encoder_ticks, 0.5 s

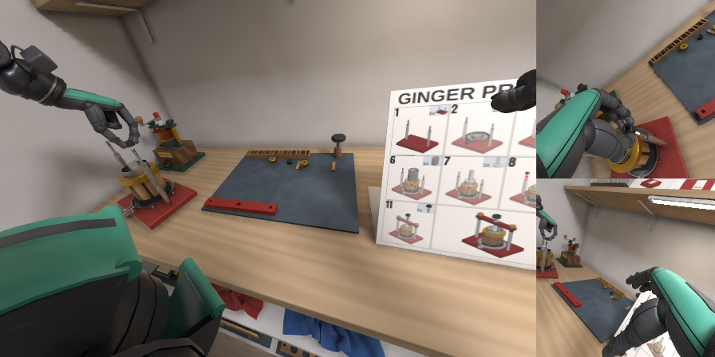R joints 92 62 -47 133 110 -43 20, 374 1 272, -4 64 -77, 49 68 54, 96, tips 15 -12 123, 21 106 124, 4 106 125, -13 107 122, -28 104 102. L joints 115 130 -53 102 94 -98 -2, 197 632 242, 0 1 -100, -90 -44 -1, 10, tips 14 -36 123, 24 -60 124, 6 -61 124, -10 -43 56, -22 -42 51. Torso joints 158. Base. Head 46 26. Camera 170 66 364, 51 64 -57, 70 -70 -17
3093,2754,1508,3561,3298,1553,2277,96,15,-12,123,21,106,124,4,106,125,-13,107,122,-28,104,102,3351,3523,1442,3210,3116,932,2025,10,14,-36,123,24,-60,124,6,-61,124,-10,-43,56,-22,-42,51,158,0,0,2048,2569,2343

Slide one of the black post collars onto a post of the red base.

3093,2753,1508,3561,3298,1553,2277,96,15,-12,123,21,106,124,4,106,125,-13,107,122,-28,104,102,3383,3561,1409,3263,3101,977,2024,0,16,-52,118,22,-52,122,6,-52,120,-10,-43,56,-21,-41,51,158,0,0,2048,2567,2342
